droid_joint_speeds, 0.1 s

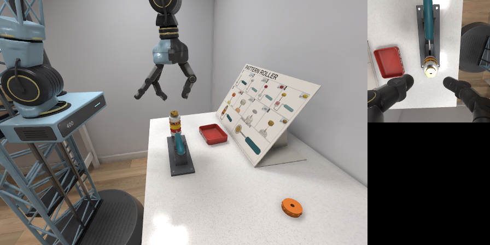R joints -12 11 -16 119 4 51 169, 577 -15 223, 0 0 -100, -99 -10 0, 50, tips 0 -38 176, 30 123 159, 0 36 178, -30 123 159. Torso joints 545. Base. Camera 649 -580 404, -7 88 -47, 100 5 -6

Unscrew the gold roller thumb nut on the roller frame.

[-0.04, -0.01, -0.02, 0.02, -0.03, -0.04, 0.18, 0.67, 0.000, 0.000, 0.000, 0.000, 0.000, 0.000, 0.000, 0.000, 0.000, 0.000, 0.000, 0.000, 0.000, 0.000, 0.000, 0.00]
